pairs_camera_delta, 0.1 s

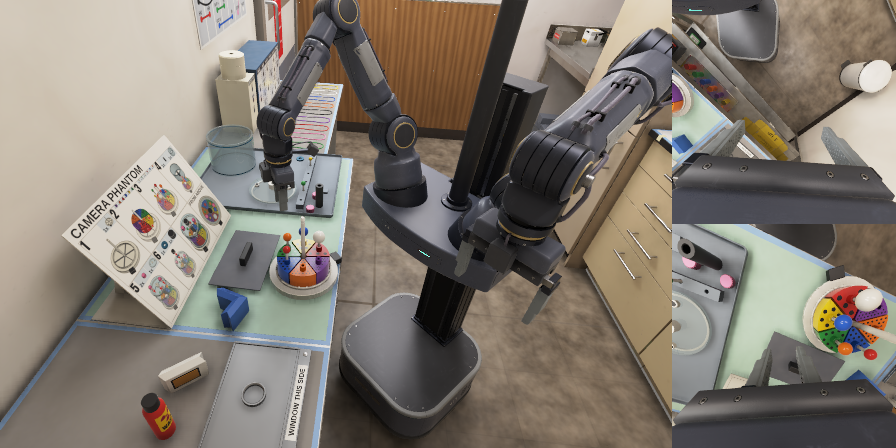R -146 -60 1028, -4 77 63, 37 60 -71, 34. L 245 103 600, -4 77 63, 64 50 -58, 110. Base. Camera 758, 4 -77 -63

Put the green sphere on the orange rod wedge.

R: position x=+10 y=-35 z=+57 rotation rx=-0.3 ry=+6.6 rz=+5.4 | L: position x=+0 y=+0 z=+0 rotation rx=-0.1 ry=+0.0 rz=+0.0
